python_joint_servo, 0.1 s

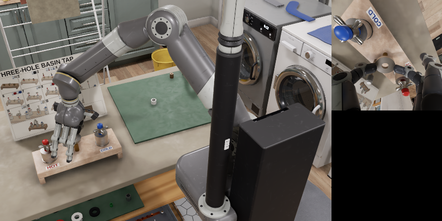R joints -25 36 24 95 -33 53 -95, 505 422 128, 8 9 -99, -75 66 0, 40, tips 0 -37 159, 30 96 176, 0 27 160, -30 95 177. Torso joints 813. Base. Camera -586 558 1054, 71 -35 -61, -45 -89 -2
arm.servo_j([-0.436, 0.628, 0.427, 1.661, -0.577, 0.930, -1.666])
arm.gripper.move(0.040)
arm.move_thumb(0.000, -0.037, 0.159)
arm.move_index(0.030, 0.096, 0.176)
arm.move_middle(0.000, 0.027, 0.160)
arm.move_ring(-0.030, 0.095, 0.177)
torso.move(0.813)
base.move(0.000, 0.000, 0.000)

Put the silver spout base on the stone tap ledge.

arm.servo_j([-0.436, 0.631, 0.426, 1.662, -0.578, 0.925, -1.664])
arm.gripper.move(0.026)
arm.move_thumb(0.000, -0.024, 0.153)
arm.move_middle(0.000, 0.008, 0.151)
